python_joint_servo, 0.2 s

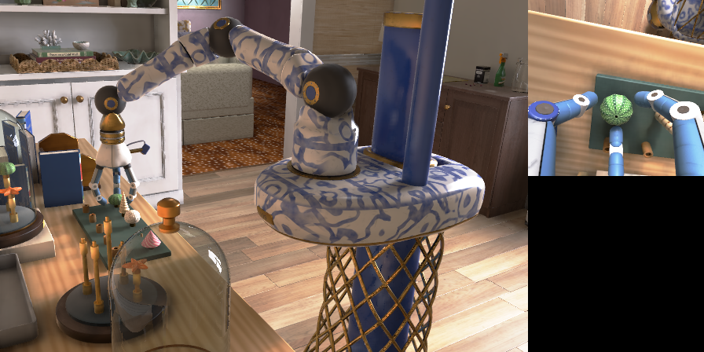R joints -98 -72 -126 83 -64 58 -83, 405 -414 40, 0 0 -100, 34 94 0, 51, tips 0 -34 146, 29 17 147, -29 17 147. Torso joints 586. Base. Camera 731 856 547, -49 -81 -33, -86 51 4
arm.servo_j([-1.711, -1.263, -2.207, 1.444, -1.120, 1.018, -1.445])
arm.gripper.move(0.051)
arm.move_thumb(0.000, -0.034, 0.146)
arm.move_index(0.029, 0.017, 0.147)
arm.move_middle(-0.029, 0.017, 0.147)
torso.move(0.586)
base.move(0.000, 0.000, 0.000)

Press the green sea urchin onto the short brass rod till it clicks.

arm.servo_j([-1.710, -1.262, -2.207, 1.445, -1.120, 1.017, -1.444])
arm.gripper.move(0.043)
arm.move_thumb(0.000, -0.029, 0.146)
arm.move_index(0.025, 0.014, 0.147)
arm.move_middle(-0.025, 0.014, 0.147)
